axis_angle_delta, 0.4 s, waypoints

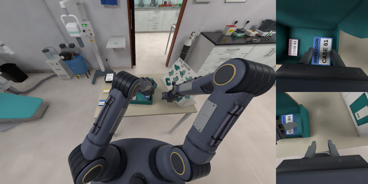R 481 -229 146, 34 12 -93, -5 -99 -14, 36. L 570 -83 102, 34 -3 -94, -7 -100 0, 57. Base. Head 0 52. Camera 49 -2 791, 62 0 -78, 0 -100 0

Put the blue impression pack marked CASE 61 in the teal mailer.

right position: 0.0 0.0 0.0
left position: 0.2 0.0 -6.9; rotation: 0.25 0.30 0.92 0.5; gripper: 5.4
base: 0.0 0.0 0.0
head: 0.1 0.0
